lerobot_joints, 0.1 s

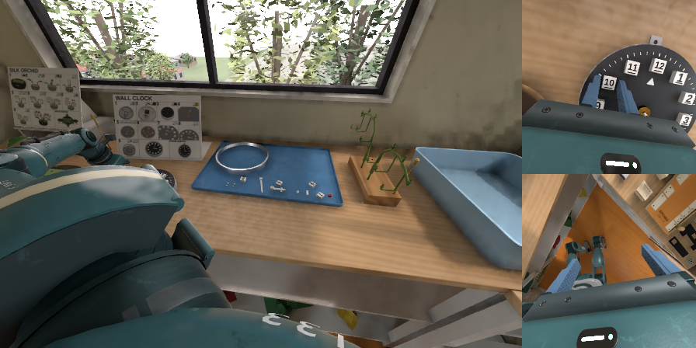R joints 152 58 -115 100 -53 114 -137, 349 -312 404, 0 0 -100, 0 -100 0, 110. L joints 97 115 -111 52 108 -60 -35, 108 829 44, 29 19 -94, 55 -83 0, 30. Torso joints 330. Base. Head 45 38. Camera 90 61 491, 56 56 -62, 71 -71 0
{"right_j1.pos": 152.5, "right_j2.pos": 58.2, "right_j3.pos": -114.7, "right_j4.pos": 100.0, "right_j5.pos": -53.3, "right_j6.pos": 113.8, "right_j7.pos": -137.4, "right_grip.pos": 100, "left_j1.pos": 97.2, "left_j2.pos": 115.1, "left_j3.pos": -110.6, "left_j4.pos": 51.5, "left_j5.pos": 108.0, "left_j6.pos": -59.9, "left_j7.pos": -34.6, "left_grip.pos": 27, "t1.pos": 330.4, "forward.pos": 0.0, "left.pos": 0.0, "turn_left.pos": 0.0, "pan.pos": 45.0, "tilt.pos": 38.1}

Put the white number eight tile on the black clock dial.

{"right_j1.pos": 152.5, "right_j2.pos": 58.3, "right_j3.pos": -114.7, "right_j4.pos": 100.1, "right_j5.pos": -53.4, "right_j6.pos": 113.8, "right_j7.pos": -137.4, "right_grip.pos": 100, "left_j1.pos": 96.1, "left_j2.pos": 115.4, "left_j3.pos": -108.9, "left_j4.pos": 52.2, "left_j5.pos": 107.6, "left_j6.pos": -60.5, "left_j7.pos": -34.0, "left_grip.pos": 33, "t1.pos": 330.4, "forward.pos": 0.0, "left.pos": 0.2, "turn_left.pos": 0.0, "pan.pos": 45.0, "tilt.pos": 38.0}
